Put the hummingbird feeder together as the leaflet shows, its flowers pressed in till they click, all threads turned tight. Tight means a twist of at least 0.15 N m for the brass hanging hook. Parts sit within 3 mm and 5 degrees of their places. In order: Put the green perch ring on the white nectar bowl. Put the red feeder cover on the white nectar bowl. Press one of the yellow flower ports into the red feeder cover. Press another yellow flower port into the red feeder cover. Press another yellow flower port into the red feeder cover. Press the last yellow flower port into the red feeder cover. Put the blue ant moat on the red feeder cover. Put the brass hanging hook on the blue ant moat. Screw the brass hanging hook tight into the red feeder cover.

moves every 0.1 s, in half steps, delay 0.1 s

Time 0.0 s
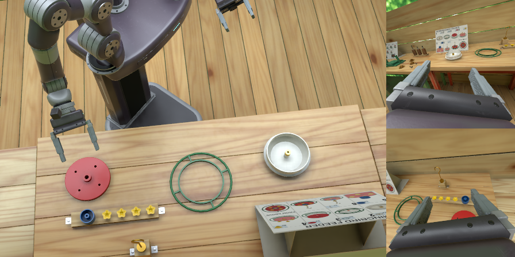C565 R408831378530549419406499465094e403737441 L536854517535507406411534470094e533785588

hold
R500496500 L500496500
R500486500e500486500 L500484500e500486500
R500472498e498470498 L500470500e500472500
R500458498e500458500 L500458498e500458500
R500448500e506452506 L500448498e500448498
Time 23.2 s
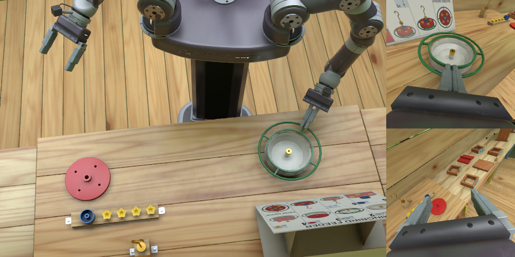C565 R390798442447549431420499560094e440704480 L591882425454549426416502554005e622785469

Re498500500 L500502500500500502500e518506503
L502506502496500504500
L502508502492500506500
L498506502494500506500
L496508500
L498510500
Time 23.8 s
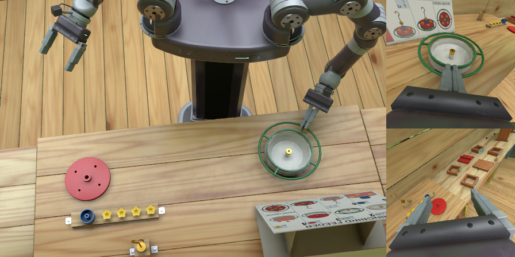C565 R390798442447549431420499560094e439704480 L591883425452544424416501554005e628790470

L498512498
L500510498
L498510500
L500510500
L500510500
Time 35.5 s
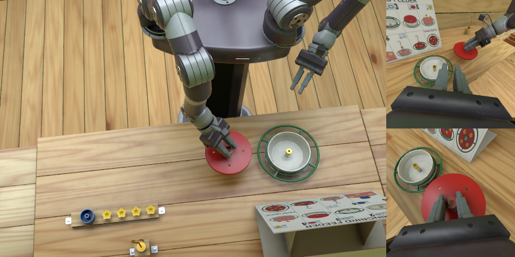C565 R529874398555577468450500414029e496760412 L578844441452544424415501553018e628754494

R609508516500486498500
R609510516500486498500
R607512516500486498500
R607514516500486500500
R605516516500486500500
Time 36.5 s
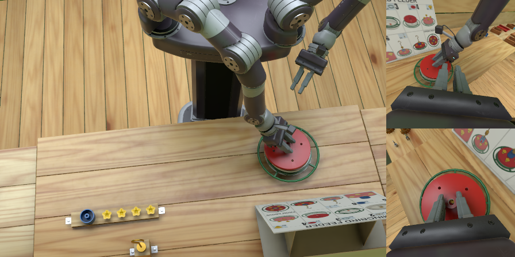C565 R580881405561577481470500405029e527770430 L578844441452544424415501553018e627754495

hold
hold
hold
hold
hold
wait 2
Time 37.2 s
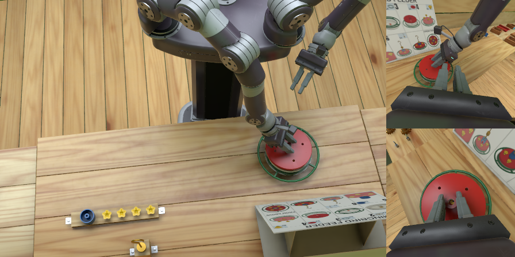C565 R580881404561577481470500405029e526771431 L578844441452544424416501554018e628754495

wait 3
R500498498
R502502496
R504504494
R504506494
R500508496
R498510500
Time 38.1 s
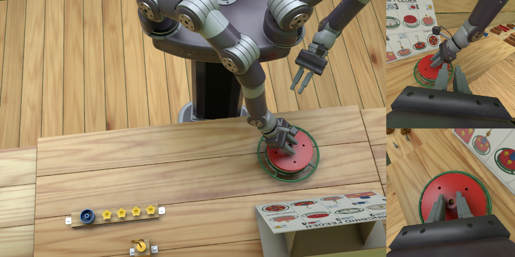C565 R581882403561577481470500405029e526773431 L578844441452544424416501553018e628754495

R498508502
R498510502
R498510500
R498510500
R498506500
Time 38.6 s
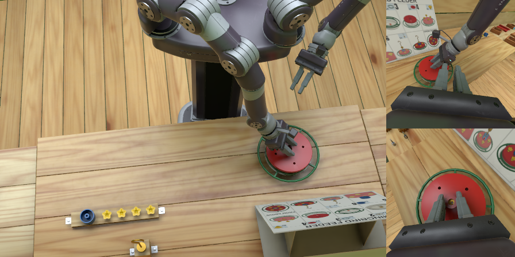C565 R581885403561577481470500405029e526776431 L578844441452544424416501553018e628754495

R498498500
hold
R498498500
hold
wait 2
R498498500500500500514
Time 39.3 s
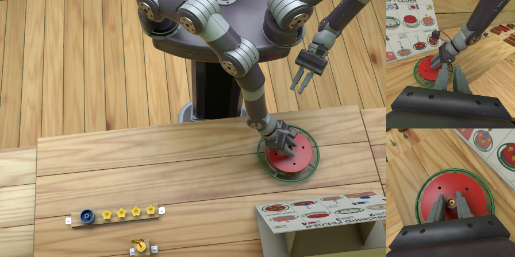C565 R581885403561577481470500405029e526776431 L578844441452544424416501553018e628754495

hold
hold
R492486500
R486464497500502500500
R462460487498506500500
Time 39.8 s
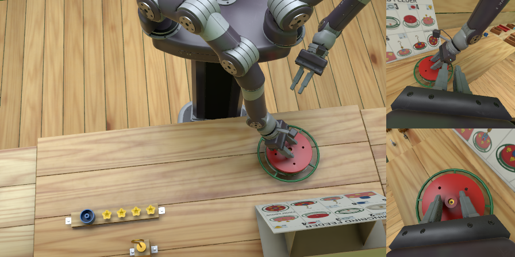C565 R581883403561577480469500405043e526775430 L578844441452544424416501553018e628754495

R431474471498508498500
R405488463500512498500
R395494458500512498500
R396496456500514498500
R395496458500514500500
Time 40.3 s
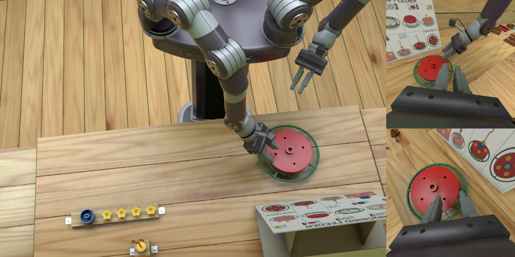C565 R557878394560576473460500409043e513767421 L578844441452544424416501554018e628754495

R395494458498514500500
R397494458498512498500
R397496458498512498500
R395498458500514500500
R395500458500514500500
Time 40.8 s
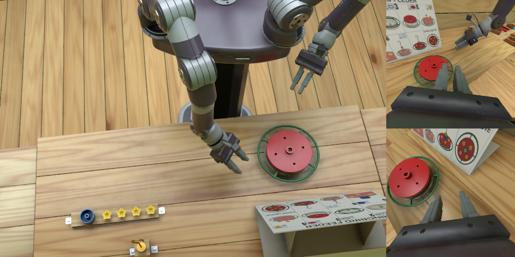C565 R530877383557575466449499414043e493765412 L578844441452544424416501554018e628754495

R397502458498514498500
R397506458498514498500
R398508456498514500500
R396510456500514500500
R397512458500514500500
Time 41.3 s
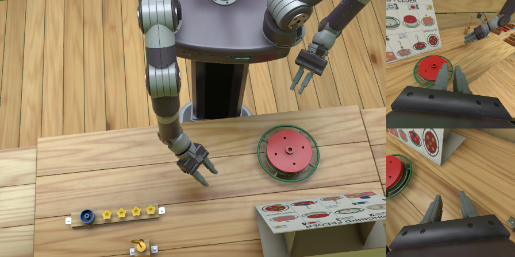C565 R505879374554574459440499420043e475767407 L578844441452544424416501554018e628754494

R397512458498514500500
R397514458498514498500
R397516458498514498500
R397514458498512500500
R397514460500512500500
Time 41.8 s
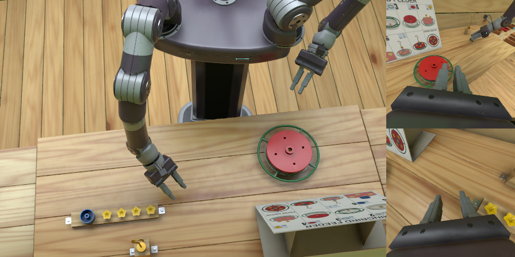C565 R478882363550572452431500428043e454773406 L578844440452544424416501554018e628754494

R401514460500514500500
R415512467498512500500
R437508476498508500500
R463504485500506500500
hold
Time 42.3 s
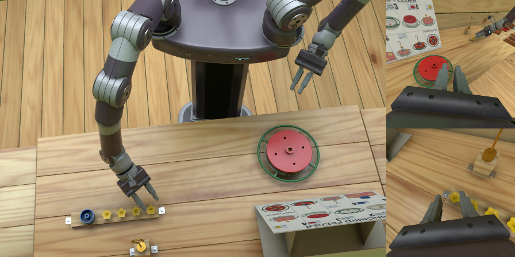C565 R456886355546572447425500434043e440779408 L578844440452544424416501554018e628754494

R498498500
hold
hold
hold
hold
hold
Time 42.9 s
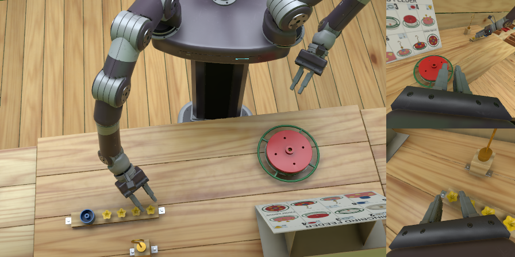C565 R455886354545572447424500435043e439780408 L578844440452544424416501553018e628754494

hold
R500498502
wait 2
R508506490
R515514479
R515520481
R508522488
R502522496
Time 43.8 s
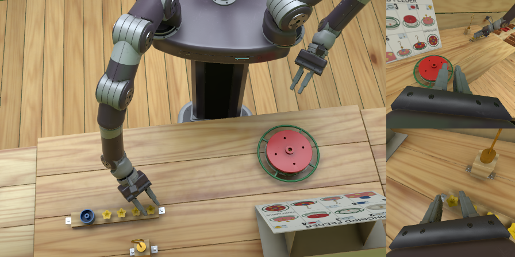C565 R458889351545572447424500435043e442785407 L578844440452544424416501553018e628754494

R500518498
R500510500
R500504502
hold
hold
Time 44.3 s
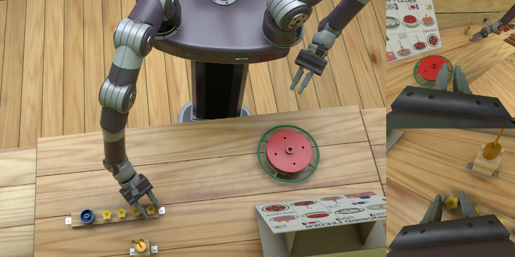C565 R458892350545572447424500435043e442788408 L578844440452544424416501553018e628754494

R498498500500500500460
R498498502500500500460
R498498502500500500469
hold
R500494500
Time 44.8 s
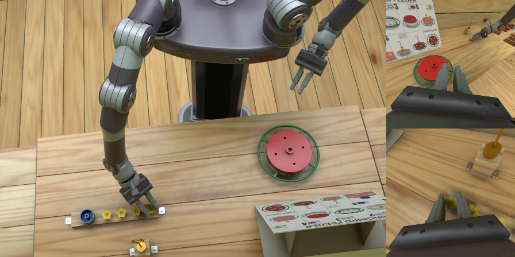C565 R458892350545572447424500435029e442788408 L578844440452544424416501553018e628754494

R502476502
R510454504
R539450515500494500500
R571456527500488500500
R591464533500486500500
